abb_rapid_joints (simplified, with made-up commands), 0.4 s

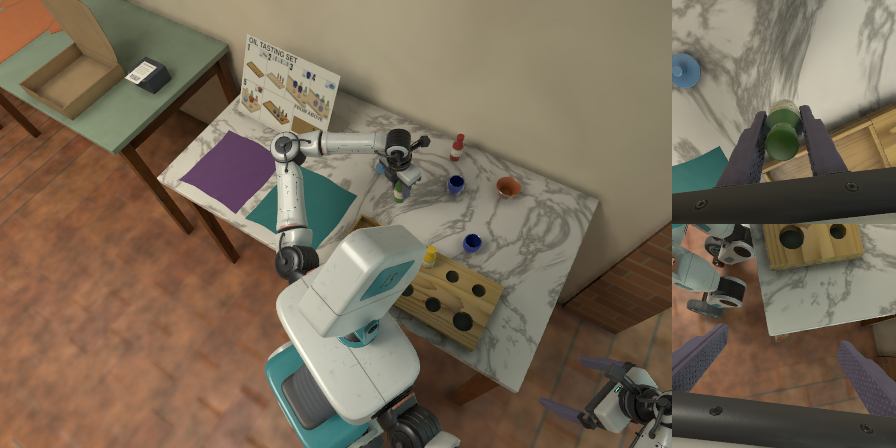R joints 139 70 -116 88 -49 104 -70, 399 -350 220, -4 42 -91, 100 9 0, 128. L joints 125 60 -109 104 -77 92 47, 461 318 131, 14 2 -99, 8 -100 -1, 37. Torso joints 226. Base. Camera -59 -219 1246, 22 43 -87, 83 -55 -6
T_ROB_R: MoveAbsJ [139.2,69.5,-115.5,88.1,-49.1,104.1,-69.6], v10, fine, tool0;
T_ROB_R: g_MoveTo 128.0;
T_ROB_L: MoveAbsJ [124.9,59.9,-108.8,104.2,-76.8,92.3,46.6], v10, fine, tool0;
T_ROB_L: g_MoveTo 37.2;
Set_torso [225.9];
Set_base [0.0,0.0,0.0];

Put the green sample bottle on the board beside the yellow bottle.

T_ROB_R: MoveAbsJ [139.2,69.5,-115.5,88.0,-49.1,104.2,-69.6], v10, fine, tool0;
T_ROB_L: MoveAbsJ [120.5,45.9,-105.6,100.4,-73.5,87.3,41.1], v300, fine, tool0;
T_ROB_L: g_MoveTo 0.0;
Set_torso [225.0];
